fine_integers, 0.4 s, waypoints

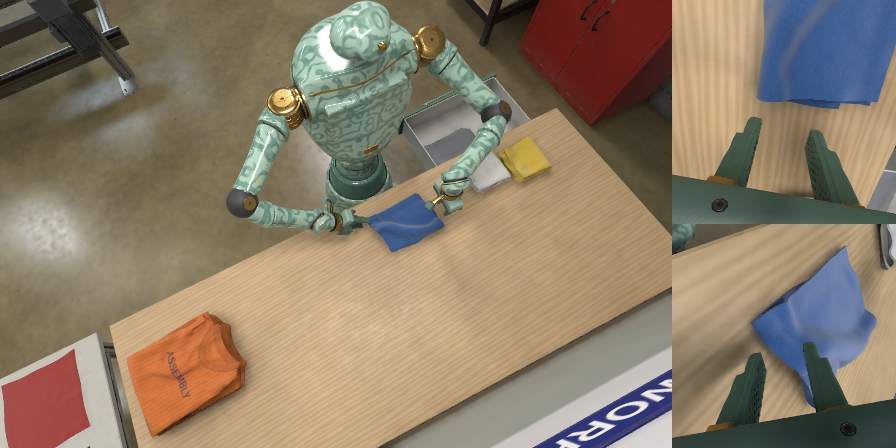R 355 -142 854, 13 74 -65, 11 64 76, 34. L 461 119 938, 0 -1 -100, -100 5 0, 40. Base. Camera 828 -343 2189, -36 8 -93, 43 90 -9
35539,-14179,85444,2445,27827,12718,3367,46080,11916,93849,21586,-22741,21,3983,0,0,0

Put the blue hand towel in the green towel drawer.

35134,-14243,87895,5196,28436,9212,4267,42081,13253,92566,18386,-24962,392,4283,24,-1,0
